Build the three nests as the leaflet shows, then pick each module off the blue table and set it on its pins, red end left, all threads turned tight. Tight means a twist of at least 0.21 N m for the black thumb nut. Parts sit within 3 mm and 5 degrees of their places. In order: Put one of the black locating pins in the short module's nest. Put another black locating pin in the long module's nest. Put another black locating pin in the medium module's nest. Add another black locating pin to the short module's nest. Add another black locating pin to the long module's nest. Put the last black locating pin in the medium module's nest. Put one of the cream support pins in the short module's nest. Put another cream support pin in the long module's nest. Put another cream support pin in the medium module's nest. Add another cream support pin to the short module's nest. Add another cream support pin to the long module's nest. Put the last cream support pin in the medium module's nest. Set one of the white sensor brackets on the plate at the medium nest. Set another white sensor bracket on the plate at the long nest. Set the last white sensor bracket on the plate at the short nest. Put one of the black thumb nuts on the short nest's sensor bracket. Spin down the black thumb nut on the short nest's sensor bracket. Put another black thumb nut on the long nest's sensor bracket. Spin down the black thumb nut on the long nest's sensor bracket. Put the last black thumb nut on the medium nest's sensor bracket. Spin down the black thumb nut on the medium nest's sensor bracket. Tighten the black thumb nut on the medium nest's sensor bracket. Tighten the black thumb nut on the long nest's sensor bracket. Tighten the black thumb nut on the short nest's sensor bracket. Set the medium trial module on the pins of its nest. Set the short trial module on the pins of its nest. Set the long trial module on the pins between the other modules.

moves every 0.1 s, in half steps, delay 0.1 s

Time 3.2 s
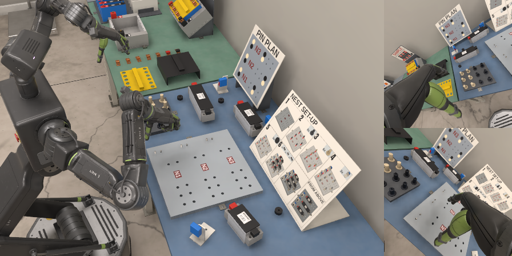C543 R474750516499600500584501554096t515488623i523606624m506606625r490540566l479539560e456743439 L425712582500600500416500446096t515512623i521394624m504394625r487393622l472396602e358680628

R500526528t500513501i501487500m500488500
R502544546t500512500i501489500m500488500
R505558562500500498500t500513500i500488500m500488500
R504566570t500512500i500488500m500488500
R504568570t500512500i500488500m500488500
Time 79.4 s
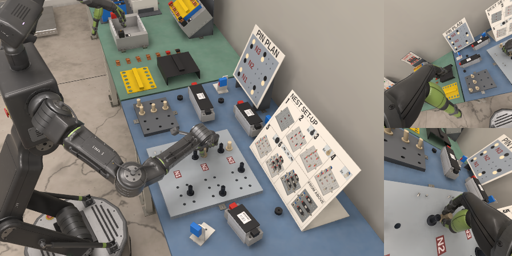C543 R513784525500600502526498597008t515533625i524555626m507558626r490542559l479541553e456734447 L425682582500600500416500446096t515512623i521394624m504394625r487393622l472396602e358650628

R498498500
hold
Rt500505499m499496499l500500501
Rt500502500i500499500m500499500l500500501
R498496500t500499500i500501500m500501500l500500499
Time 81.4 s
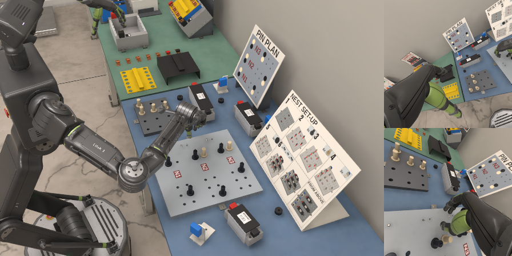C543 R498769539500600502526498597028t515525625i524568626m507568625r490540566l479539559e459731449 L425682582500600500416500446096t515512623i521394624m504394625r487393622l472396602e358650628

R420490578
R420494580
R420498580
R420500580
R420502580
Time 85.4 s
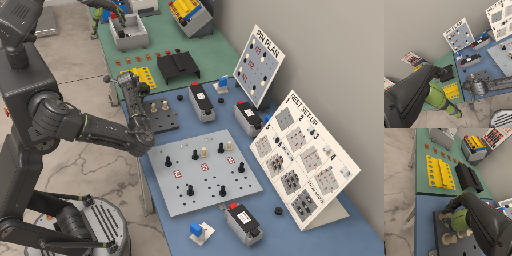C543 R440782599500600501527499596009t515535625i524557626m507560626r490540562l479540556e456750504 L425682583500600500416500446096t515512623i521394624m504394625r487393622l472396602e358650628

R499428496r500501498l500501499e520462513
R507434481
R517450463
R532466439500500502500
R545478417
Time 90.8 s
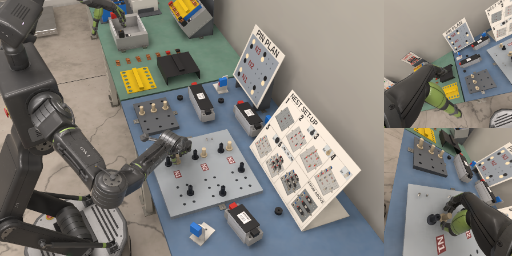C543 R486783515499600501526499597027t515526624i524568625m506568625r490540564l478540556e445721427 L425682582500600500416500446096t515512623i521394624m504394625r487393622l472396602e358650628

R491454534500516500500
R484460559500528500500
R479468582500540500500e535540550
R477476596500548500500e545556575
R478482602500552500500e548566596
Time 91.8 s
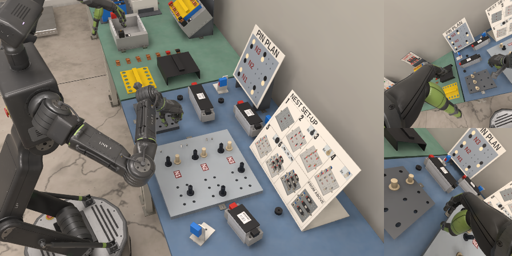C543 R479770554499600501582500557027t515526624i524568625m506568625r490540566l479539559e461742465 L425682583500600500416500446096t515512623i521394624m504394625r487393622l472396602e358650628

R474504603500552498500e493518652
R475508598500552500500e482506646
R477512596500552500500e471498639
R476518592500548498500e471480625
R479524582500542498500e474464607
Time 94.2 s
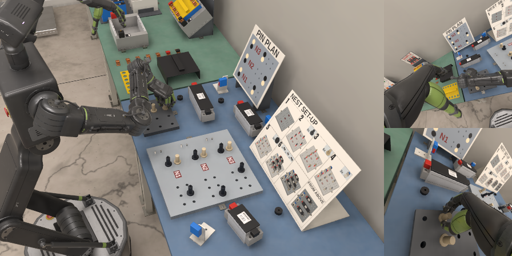C543 R470785596499600501599501485020t515529625i524565625m506564625r490540566l479539559e451744523 L425682583500600500416500446096t515512623i521394624m504394625r487393622l472396602e358650628

Rt500504500i500495500m500495500
Rt500505500i499495500m500495500
Rt500505500i499494500m500495500
Rt500500499i500496500m500500499
Rt500505498i500498499m500498498
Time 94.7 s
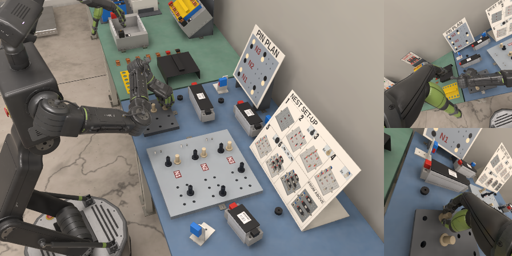C543 R470785596499600501599501485010t515534625i524558626m507558626r490540566l479539559e451744523 L425682583500600500416500446096t515512623i521394624m504394625r487393622l472396602e358650628

Rt500509497i499498498m500496498r500500497l500500497
R500490498t500507498i499499499m500497499
R500474498r500500497
R505460489500502500500r500500497l500500498
R515454476500506500500l500501498e527468488
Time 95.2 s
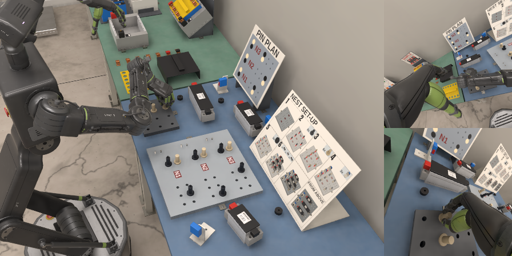C543 R470782596499600501599501485009t515534624i524558626m507559625r491540563l479540557e451743523 L425682583500600500416500446096t515512623i521394624m504394625r487393622l472396602e358650628

R530460457500510500500e542454470
R548466437500514500500t501506499i499497499r499501499l500501499e552446450
R558472421500516502500r499501499l500500499e548456437
R559478415500518502500m499496499r500501498e535478435
R559484415500520500500t500507498i500496499r500501498l500500499e525490436
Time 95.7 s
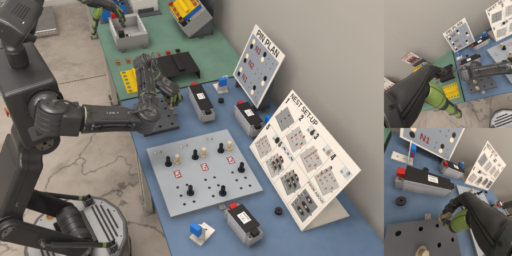C543 R480773583500600501597501475009t515534625i523558626m507559625r490541560l478541554e462733513 L425682583500600500416500446096t515512623i521394624m504394625r487393622l472396602e358650628

R561486415500520500500e521492436
R561488417500518500500r500501499l500501499e518492437
R561492417498518500500e514492440
R561492417498520500500
R561492417500520500500
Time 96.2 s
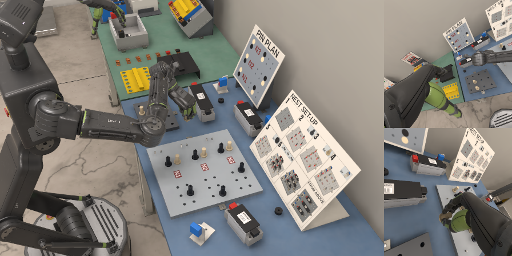C543 R497770560499600501591501458009t515534624i524558626m506558626r490542558l478541553e468730494 L425682583500600500416500446096t515512623i521394624m504394625r487393622l472396602e358650628

R561496415500518500500t500505499i499498499m500497499l501499500
R563498415500518500500r500500501l501499501
R561498417500520500500e502486453
R561500417500520500500
R559502417500518500500
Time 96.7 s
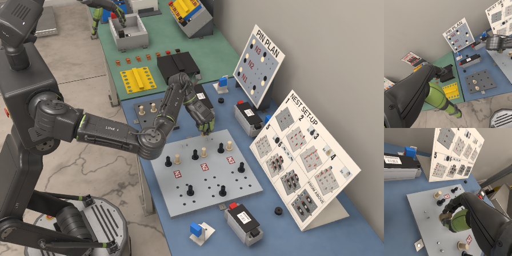C543 R515770537499600501581501442009t515534625i524558625m506558626r490542559l479541553e469728479 L425682582500600500416500446096t515512623i521394624m504394625r487393622l472396602e358650628

R559504415498518500500
R559506417500520498500
R559508419500520498500
R556514422500518498500t500507498i500497499m500497498e500492486
R549518433500514498500
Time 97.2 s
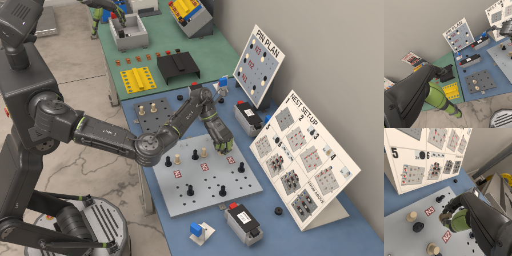C543 R532772514499600500569501428009t515534625i524558625m506558626r490542559l479541554e468727471 L425682582500600500416500446096t515512623i521394624m504394625r487393622l472396602e358650628

R534524451500510498500r500500499l500500499
R517528473500506498500t500507498i499497499
R505522489m500496499l500501499
Rr500501499
hold
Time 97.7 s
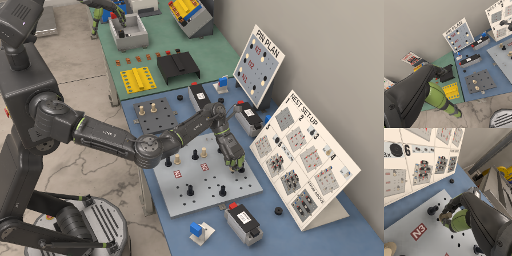C543 R541779502499600501563501423009t515534625i524558625m506558625r490542558l478541553e467727469 L425682582500600500416500446096t515512623i521394624m504394625r487393622l472396602e358650628

hold
hold
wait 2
R495496505
hold
hold
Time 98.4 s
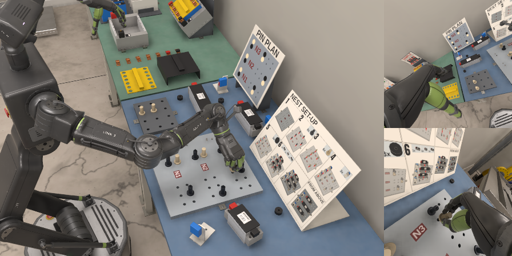C543 R540779502499600501563501423009t515534625i524558625m506558626r490543558l478542552e467727469 L425682582500600500416500446096t515512623i521394624m504394625r487393622l472396602e358650628

hold
R498502500498502500500
R498506502
R499506504498500500500
R496508503
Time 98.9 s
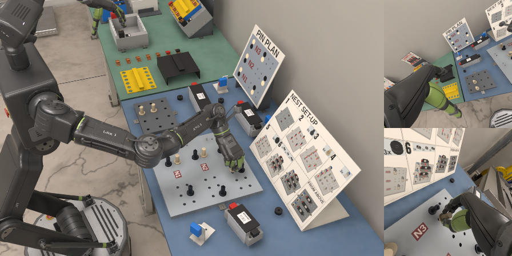C543 R540781503499600500563500422009t515534625i524558625m506558626r490543558l478542552e468728471 L425682582500600500416500446096t515512623i521394624m504394625r487393622l472396602e358650628

R496510501
R498510500
R498510500
R496510501
R496506501
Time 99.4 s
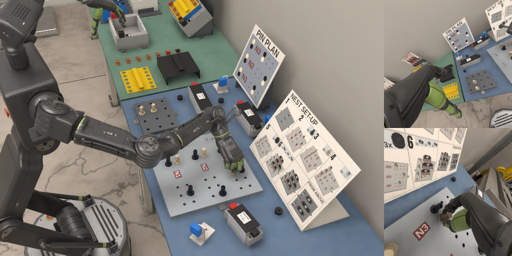C543 R540784503499600499563500422009t515534625i524558625m506558626r490543558l478542552e467729471 L425682582500600500416500446096t515512623i521394624m504394625r487393622l472396602e358650628

R498502500
hold
hold
Rt500505498m500497498
R496496501t500502500i500499500m500499500
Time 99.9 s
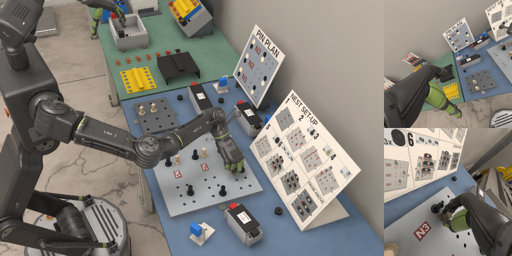C543 R540785503499600499563500422009t515534625i524558625m506558626r490543558l478542552e467730472 L425682582500600500416500446096t515512623i521394624m504394625r487393622l472396602e358650628

Rt500499500i500501500m500501500
Rt500497500i500503500m500503500
Rt500495500i500505500m500505500
Rt500492500i500509500m500510500r500498503l500499502
Rt500494500i500507500m500507500r500498504l500498505
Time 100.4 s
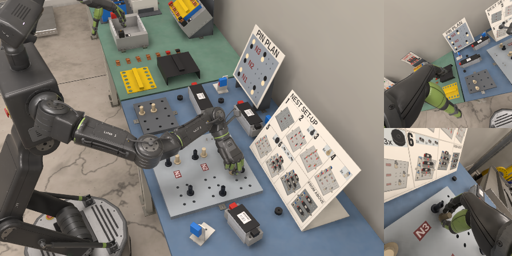C543 R540785503499600499563500422017t515530625i524562625m506562626r490543558l478541553e467730472 L425682582500600500416500446096t515512623i521394624m504394625r487393622l472396602e358650628

Rr499500504
Rr500500504l500500503
R498494500r500500502l500500502
R498480500r500500502
R494464503r500500502
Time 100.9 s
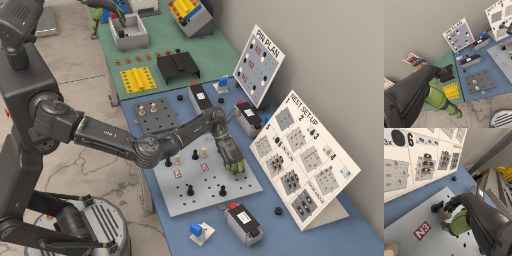C543 R540785503499600499563500422028t515525625i524568625m506568626r490541564l478540558e467730472 L425682582500600500416500446096t515512623i521394624m504394625r487393622l472396602e358650628

R484456512500498500500l501500501
R471456526500496500500r500499501
R452464547500492500500r500499501e504490501
R436472565500490500500e503494506
R430478574500488500500l500499500
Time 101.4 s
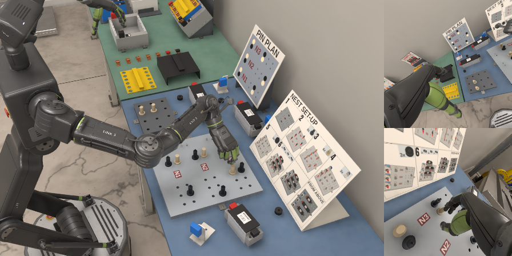C543 R533775511499600499566500425028t515525625i524568625m506568626r490540566l479540559e468727470 L425682582500600500416500446096t515512623i521394624m504394625r487393622l472396602e358650628

R428482577500488502500
R426486577500488502500
R424490579502488500500
R426492577502488500500e501508538
R426492577500488502500e506490546
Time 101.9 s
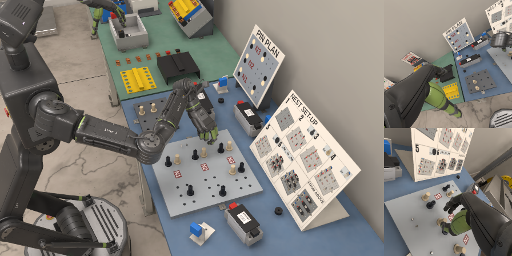C543 R513771532500600500574500433028t515525625i524568625m506568626r490540566l479539559e468729476 L425682583500600500416500446096t515512623i521394624m504394625r487393622l472396602e358650628

R426494577500488502500e511470549
R426496577500488500500e511460553
R426496577500488500500e508458559
R426496577500488500500e503462566
R428498577500488500500e499458567
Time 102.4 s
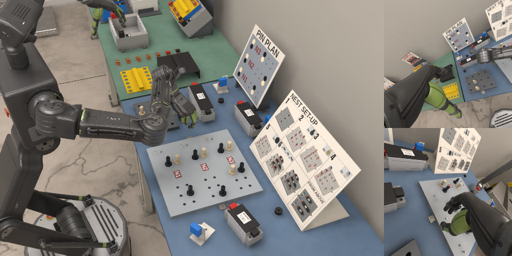C543 R493770553500600500582500442028t515525625i524568625m506568626r490540566l479539559e470722489 L425682583500600500416500446096t515512623i521394624m504394625r487393622l472396602e358650628

R428502575502488502500e494456574
R428502575502490502500e488458574
R428504575500490500500e480454586
R430506574500488500500e473456584
R432508574502488500500e467478581
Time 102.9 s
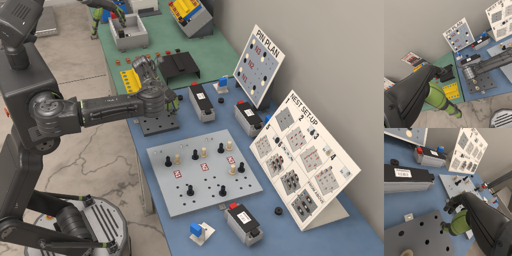C543 R473772574500600500587500451028t515525625i524568625m506568626r490540566l479539559e468710510 L425682583500600500416500446096t515512623i521394624m504394625r487393622l472396602e358650628

R431514572502488500500
R438522563500490500500
R452532547500492500500
R470538530502494500500
R488538512
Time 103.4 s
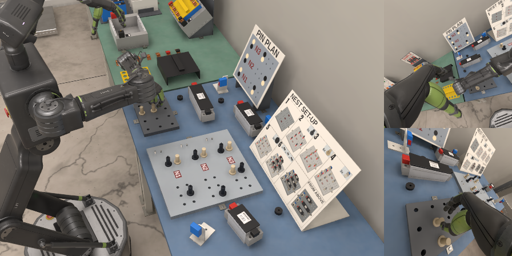C543 R457779591500600500591500460028t515525625i524568625m506568626r490540566l479539559e458711529 L425682583500600500416500446096t515512623i521394624m504394625r487393622l472396602e358651628

R496532501
R499518496
hold
hold
R498498498
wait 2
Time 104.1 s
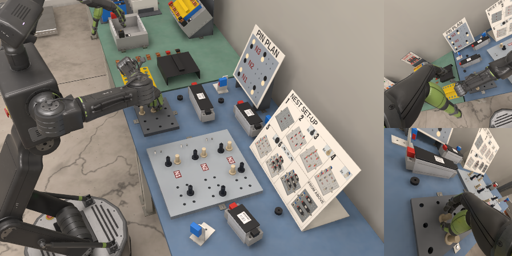C543 R456785592500600501592501460028t515525625i524568625m506568626r490540566l479539559e456716531 L425682583500600500416500446096t515512623i521394624m504394625r487393622l472396602e358651628

R499498496
R501500496
hold
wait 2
R495498497500498500500
R494498497
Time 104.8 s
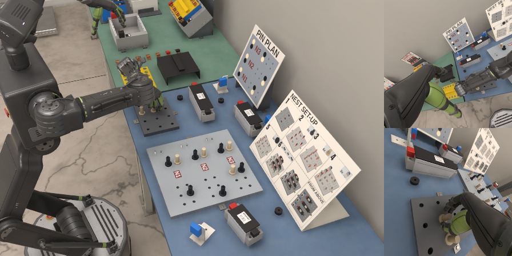C543 R457785592500600501592501460028t515525625i524568625m506568626r490540566l479539559e457716531 L425682583500600500416500446096t515512623i521394624m504394625r487393622l472396602e358651628

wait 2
R498498498
hold
Rt500506500i500495500m500494500
hold
Rt500506500i500495500m500494500
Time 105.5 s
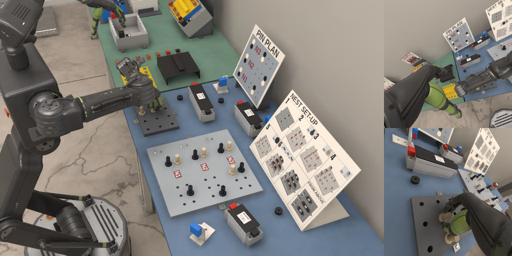C543 R456785591500600501592501461026t515526625i524567625m506567626r490540566l479539559e456716531 L425682583500600500416500446096t515512623i521394624m504394625r487393622l472396602e358651628

Rt500506500i500495500m500494500
Rt500505500i500495500m500494500
Rt500505500i500494500m500494500
Rt500501499i500494500m500499499
Rt500503499i500499500m500498499
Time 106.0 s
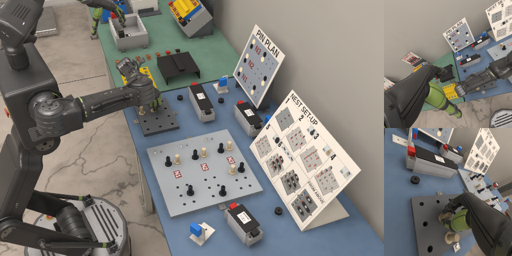C543 R456785591500600501592501461010t515533625i524559626m506558626r490540566l479539559e456716531 L425682583500600500416500446096t515512623i521394624m504394625r487393622l472396602e358651628

Rt500508498i499498499m500496498r500500499
Rt501509498r500500497l501501498
R500496498
R500480498r500500497l501500497e500486502
R499464494i499497499r500500497l500500498e505476495
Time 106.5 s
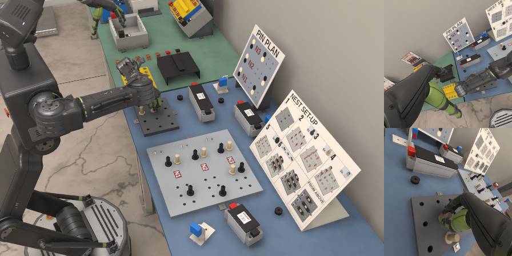C543 R456785591499600501592501461009t515534625i524558626m506558626r490540564l479539558e456716531 L425682583500600500416500446096t515512623i521394624m504394625r487393622l472396602e358651628

R507458479500504500500e514474484
R519458461500508500500
R534464437500510502500t500507498r500501499l500501499
R545470417500514502500e541474430
R550478406500516500500e536456424
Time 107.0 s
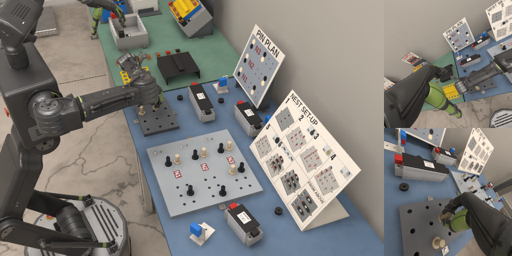C543 R460775584499600501590501457009t515534625i524558626m506558626r490540561l479540555e462709524 L425682583500600500416500446096t515512623i521394624m504394625r487393622l472396602e358650628

R551482404500518500500t500508498m500495498r499501499l500500499e528446427
R551486404500518500500r499501498e525458420
R551488404500518500500t501509497i499496498l500500498e521480418
R549492404498518502500r500501498e516490415
R551492404498516502500l500501499e512492410
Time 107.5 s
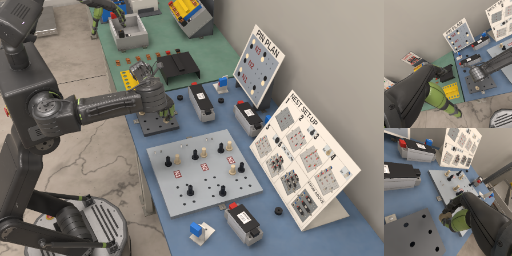C543 R475771558500600502582501443009t515534625i524558626m507558626r490542559l478540554e470699501 L425682583500600500416500446096t515512623i521394624m504394625r487393622l472396602e358650628

R550494406500516500500e506496412
R549494404500518500500e500496415
R549496404498518500500
R550496406498516500500
R550498408500516500500
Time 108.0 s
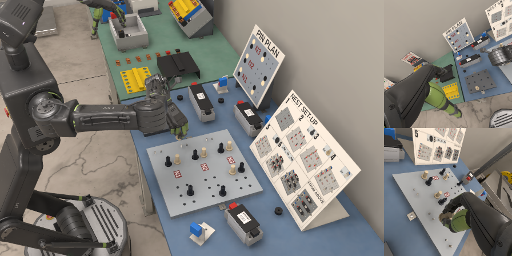C543 R489770532499600501571502430009t515535624i524558625m507558626r490542558l478541553e471698476 L425682582500600500416500446096t515512623i521394624m504394625r487393622l472396602e358650628

R552500406500518500500e484500426
R550500406500518498500e481498434
R550500406500516498500
R548504407498516500500
R548506407498518500500
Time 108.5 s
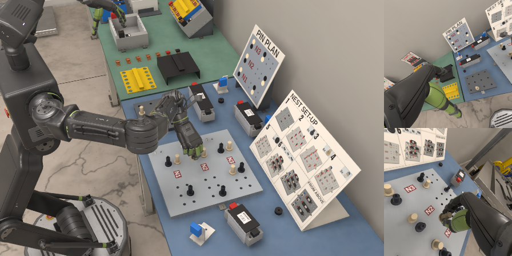C543 R504771506499600502559502420009t515535624i524558625m507558626r490542558l478541553e466699456 L425682582500600500416500446096t515512623i521394624m504394625r487393622l472396602e358651628

R548510407500518500500
R548512409500516498500t500507498i500497499m499495498
R545516417500514498500t500506498
R537522432500512498500t500507498r500500501l501499501
R522526457498508498500t500508498
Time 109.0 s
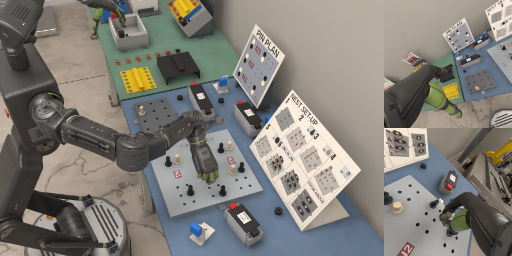C543 R518774481499600502546502411009t515534624i524558625m506558626r490542558l478541553e461703445 L425682582500600500416500446096t515512623i521394624m504394625r487393622l472396602e358651628

R507526481498504498500t500509498l501500500
R501514496r500500499
R498502500i499496499
Rl500500499
hold
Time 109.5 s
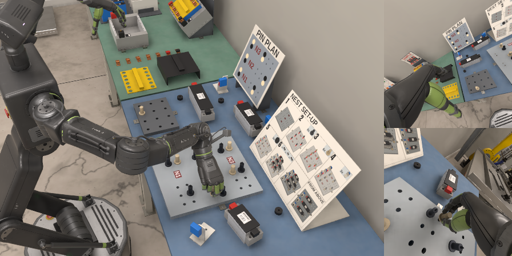C543 R522780474500600501542501409008t515535625i524558625m506558626r490542558l479541553e461705445 L425682583500600500416500446096t515512623i521394624m504394625r487393622l472396602e358651628

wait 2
R496496503t500506498i499498499m500496498
R497494505r500500501l500500501
hold
Rm500496499
hold
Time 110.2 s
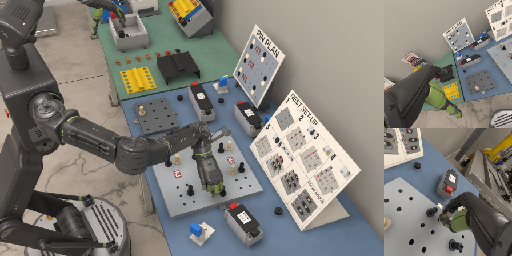C543 R522780475500600501542501409009t515534625i524558625m506558626r490542558l478541553e461705445 L425682582500600500416500446096t515512623i521394624m504394625r487393622l472396602e358651628

hold
R498498500
R496502503
R496504503
R496506501
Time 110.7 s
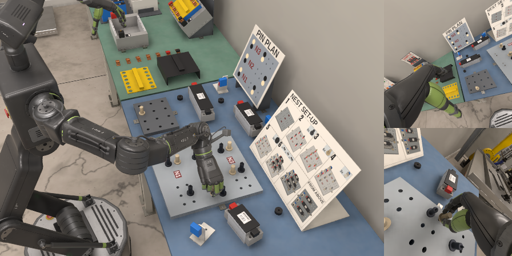C543 R521780475500600501542501409009t515534625i524558625m506558626r490542559l478541553e461705445 L425682582500600500416500446096t515512623i521394624m504394625r487393622l472396602e358651628

R498508500
R498512500
R496512501
R498510500e503498508
R498506500
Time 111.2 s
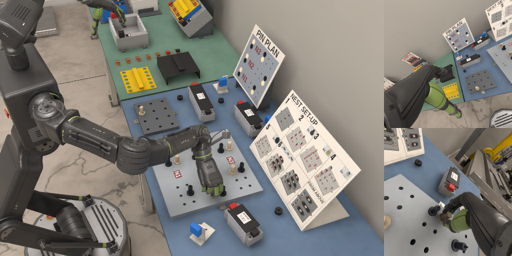C543 R521784475500600501542501409009t515534625i524558625m506558626r490542559l478541553e461706446 L425682582500600500416500446096t515512623i521394624m504394625r487393622l472396602e358651628

R498502500
hold
hold
Rt499507498m500496498
hold
Rt499506499i500498500m500497499
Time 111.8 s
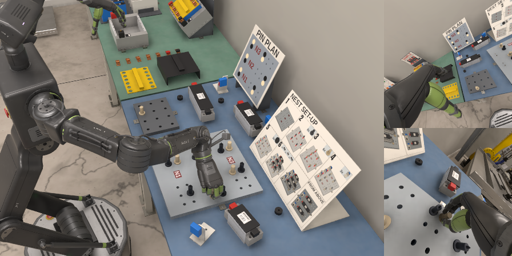C543 R521785475500600501542501409009t515534625i524558625m506557626r490542559l478541553e462706446 L425682582500600500416500446096t515512623i521394624m504394625r487393622l472396602e358650628

Rt500502500i500499500m500499500
R496496501t500499500i500501500m500501500
Rt500497500i500504500m500503500
Rt500495500i500506500m500505500
Rt500491499i500509500m500511499r500500502l500500502
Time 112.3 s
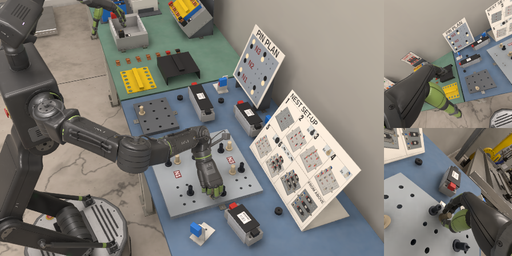C543 R521785475500600501542501409012t515532625i524560625m506559626r490542559l478541553e462706446 L425682582500600500416500446096t515512623i521394624m504394625r487393622l472396602e358650628

Rt500494499i500506500m500508499l500500503
Rt500497500l501498505
R498494500i500501500r500500502l501498503
R498480500l501499503
R496462503r500500502
